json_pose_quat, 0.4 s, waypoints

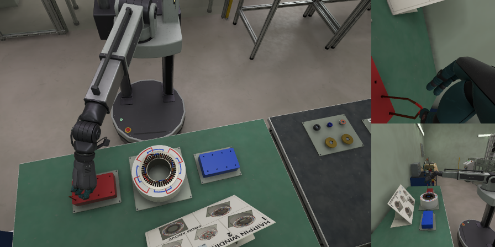R 821 -233 189, 20 -54 -82, 94 35 0, 32, tips 15 24 122, 24 71 123, 6 71 122, -9 32 79, -18 32 70. Base. Camera 1055 54 1081, -46 12 -88, 12 99 7
{"arm": {"position": [0.821, -0.233, 0.189], "rotation": [0.248, 0.545, 0.782, -0.171], "gripper": 0.032, "thumb": [0.015, 0.024, 0.122], "index": [0.024, 0.071, 0.123], "middle": [0.006, 0.071, 0.122], "ring": [-0.009, 0.032, 0.079], "little": [-0.018, 0.032, 0.070]}, "base": [0.000, 0.000, 0.000]}

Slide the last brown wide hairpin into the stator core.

{"arm": {"position": [0.831, -0.256, 0.157], "rotation": [0.246, 0.549, 0.781, -0.169], "gripper": 0.016, "thumb": [0.015, 0.032, 0.122], "index": [0.024, 0.060, 0.122], "middle": [0.006, 0.062, 0.123], "ring": [-0.009, 0.031, 0.078]}}
